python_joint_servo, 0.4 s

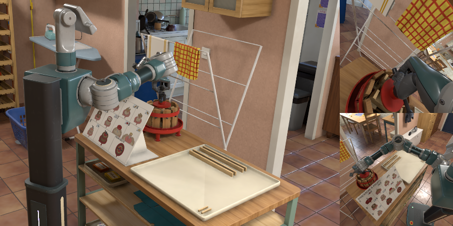R joints 103 20 -117 70 62 -62 85, 749 -100 214, 14 -6 -99, 92 -36 15, 0, tips 21 44 81, 18 46 124, 6 44 74, -10 40 66, -22 38 60. Torso joints 751. Base. Camera -1238 -944 903, 87 35 -35, 39 -92 5
arm.servo_j([1.798, 0.348, -2.044, 1.216, 1.076, -1.077, 1.482])
arm.gripper.move(0.000)
arm.move_thumb(0.021, 0.044, 0.081)
arm.move_index(0.018, 0.046, 0.124)
arm.move_middle(0.006, 0.044, 0.074)
arm.move_ring(-0.010, 0.040, 0.066)
arm.move_little(-0.022, 0.038, 0.060)
torso.move(0.751)
base.move(0.000, 0.000, 0.000)

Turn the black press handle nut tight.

arm.servo_j([1.802, 0.444, -2.043, 1.269, 1.043, -1.050, 1.458])
arm.move_thumb(0.022, 0.045, 0.081)
arm.move_index(0.017, 0.048, 0.124)
arm.move_little(-0.022, 0.039, 0.061)
base.move(0.000, 0.000, -0.001)
